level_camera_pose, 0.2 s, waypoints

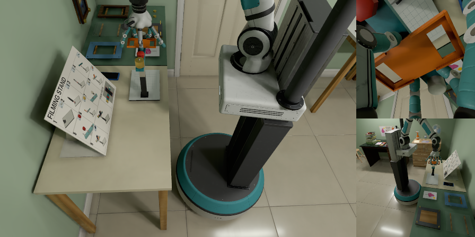R -141 621 943, -1 100 0, -5 0 100, 66, tips 0 -44 146, 89 -29 145, 25 31 146, -24 31 146, -100 -33 140. Base. Camera 1647, 4 78 62, 100 -5 0
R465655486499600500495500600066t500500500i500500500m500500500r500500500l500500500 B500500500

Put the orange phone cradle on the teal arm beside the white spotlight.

R465655486499600500495500600069t500498499i501499499m501501500r499501500
